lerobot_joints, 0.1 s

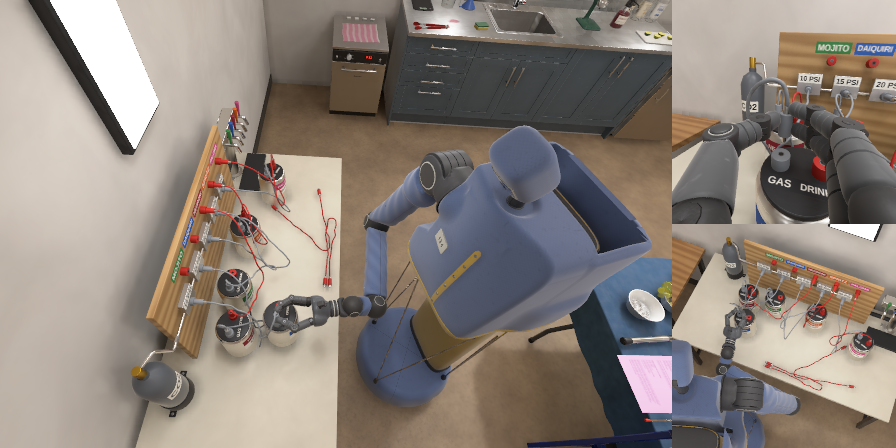R joints 5 24 -64 122 75 -15 82, 653 -94 270, 99 -13 5, -13 -99 1, 10, tips 0 -15 176, 15 15 178, -15 19 178. Torso joints 815. Base. Camera 657 349 1460, -21 -53 -82, -95 29 6
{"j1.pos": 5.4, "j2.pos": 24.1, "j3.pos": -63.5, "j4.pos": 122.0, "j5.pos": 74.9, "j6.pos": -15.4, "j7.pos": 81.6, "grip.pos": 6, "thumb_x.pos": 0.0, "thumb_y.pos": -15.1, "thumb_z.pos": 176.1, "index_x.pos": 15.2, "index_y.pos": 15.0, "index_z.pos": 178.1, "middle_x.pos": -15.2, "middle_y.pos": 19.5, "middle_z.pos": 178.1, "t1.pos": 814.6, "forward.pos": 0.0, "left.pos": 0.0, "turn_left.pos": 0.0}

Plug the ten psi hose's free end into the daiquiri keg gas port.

{"j1.pos": 2.6, "j2.pos": 23.0, "j3.pos": -61.0, "j4.pos": 120.8, "j5.pos": 71.9, "j6.pos": -13.2, "j7.pos": 82.8, "grip.pos": 0, "thumb_x.pos": 0.0, "thumb_y.pos": 2.1, "thumb_z.pos": 168.1, "index_x.pos": 15.2, "index_y.pos": 0.8, "index_z.pos": 172.8, "middle_x.pos": -15.2, "middle_y.pos": 4.2, "middle_z.pos": 172.9, "t1.pos": 814.0, "forward.pos": 0.0, "left.pos": 0.0, "turn_left.pos": 0.0}
